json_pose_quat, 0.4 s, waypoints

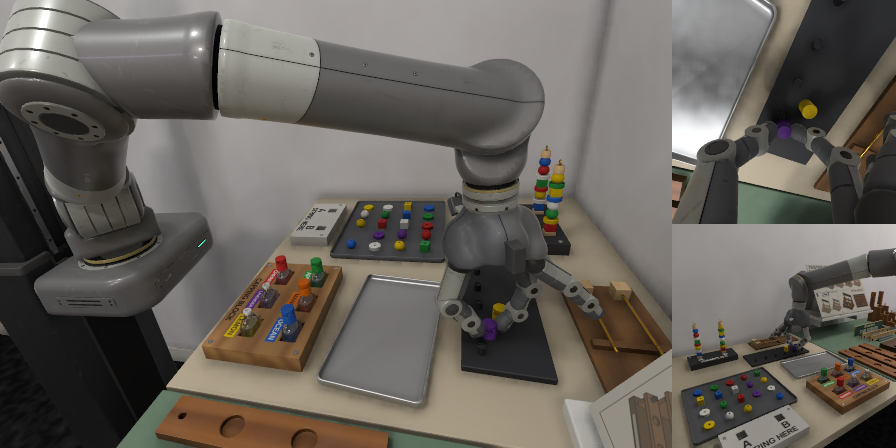R 709 -111 40, 7 2 -100, 96 27 7, 13, tips 0 -19 175, 30 122 159, 0 17 177, -30 122 159. Base. Camera 606 -521 391, -20 88 -43, 98 17 -11
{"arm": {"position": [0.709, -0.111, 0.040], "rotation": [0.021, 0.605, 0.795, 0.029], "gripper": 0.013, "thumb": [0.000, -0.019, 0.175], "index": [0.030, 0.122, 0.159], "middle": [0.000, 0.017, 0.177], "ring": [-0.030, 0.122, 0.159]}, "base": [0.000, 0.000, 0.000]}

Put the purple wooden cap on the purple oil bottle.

{"arm": {"position": [0.709, -0.111, 0.046], "gripper": 0.000, "thumb": [0.000, -0.003, 0.168], "index": [0.030, 0.125, 0.156], "middle": [0.000, -0.008, 0.165], "ring": [-0.030, 0.124, 0.157]}, "base": [0.000, 0.000, -0.001]}
